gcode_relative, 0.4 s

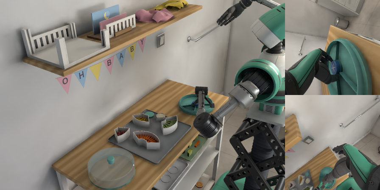R 403 -269 494, 33 73 -60, 66 -63 -41, 96, tips 15 -12 123, 21 106 124, 4 106 125, -13 107 122, -28 104 102. L 413 -6 29, 56 -10 -82, 17 98 0, 31, tips 14 -15 124, 15 -75 126, 6 -45 63, -10 -43 56, -22 -42 51. Base. Camera -252 1417 1007, 53 -68 -51, -80 -59 -4

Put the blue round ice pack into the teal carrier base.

T2 G91 G1 X0.4 Y0.6 Z19.6 A0.0 B0.0 C0.0 S37.2
T2 M100 (thumb) 0.0 7.5 0.1
T2 M100 (index) -0.1 -7.6 0.2
T2 M100 (middle) 0.0 -0.3 1.4
T2 M100 (ring) 0.3 0.3 1.8
T2 M100 (little) -0.2 0.5 1.5
